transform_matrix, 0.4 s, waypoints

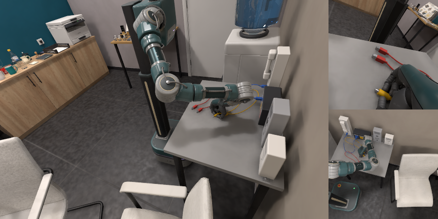R 405 -254 -5, -9 -11 -99, -76 65 0, 2, tips 18 33 106, 18 58 108, 6 43 74, -10 40 66, -22 39 60. Base. Camera 473 -906 624, -38 67 -64, 92 36 -17
matrix: -0.640 -0.763 -0.091 0.405 -0.755 0.646 -0.110 -0.254 0.143 -0.002 -0.990 -0.005; gripper: 0.002; thumb: 0.018 0.033 0.106; index: 0.018 0.058 0.108; middle: 0.006 0.043 0.074; ring: -0.010 0.040 0.066; little: -0.022 0.039 0.060
base: 0.000 0.000 0.000

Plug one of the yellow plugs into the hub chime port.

matrix: -0.639 -0.763 -0.093 0.404 -0.755 0.646 -0.110 -0.254 0.144 0.000 -0.990 -0.007; gripper: 0.000; thumb: 0.020 0.055 0.093; index: 0.023 0.038 0.094; middle: 0.007 0.043 0.071; ring: -0.010 0.040 0.063; little: -0.021 0.039 0.057
